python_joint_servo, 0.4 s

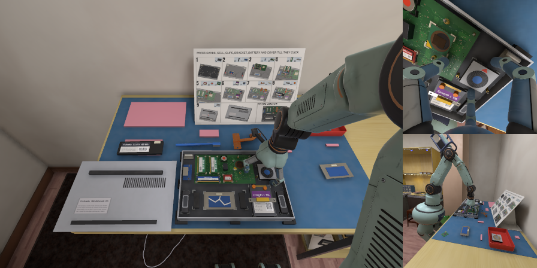R joints 3 18 123 10 29 79, 373 0 28, 0 7 -100, 1 -100 -7, 87, tips 0 -52 147, 45 26 147, -42 28 147. Torso joints 230. Base. Head 0 52. Camera 50 210 648, 62 0 -79, 0 -100 0
arm.servo_j([0.047, 0.320, 2.152, 0.166, 0.509, 1.371])
arm.gripper.move(0.087)
arm.move_thumb(0.000, -0.052, 0.147)
arm.move_index(0.045, 0.026, 0.147)
arm.move_middle(-0.042, 0.028, 0.147)
torso.move(0.230)
base.move(0.000, 0.000, 0.000)
head.move(-0.001, 0.908)

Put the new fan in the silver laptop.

arm.servo_j([0.049, 0.304, 2.153, 0.166, 0.524, 1.371])
arm.gripper.move(0.089)
arm.move_thumb(0.000, -0.052, 0.146)
arm.move_middle(-0.046, 0.025, 0.147)
